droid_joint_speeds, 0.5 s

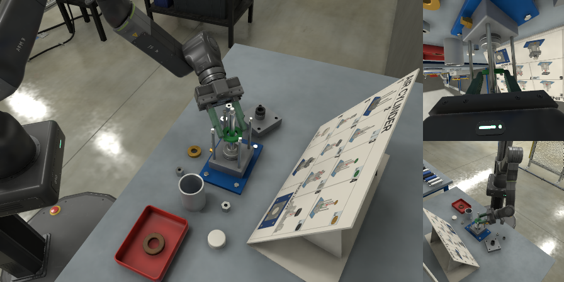R joints -8 56 86 -72 70 -40, 639 -137 126, 10 -89 -45, 99 11 0, 47. Torso joints 442. Base. Camera 501 -616 660, 12 64 -76, 97 -23 -4

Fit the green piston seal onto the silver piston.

[0.01, 0.16, -0.01, -0.06, -0.05, 0.15, 0.66, 0.000, 0.000, 0.000, 0.000]
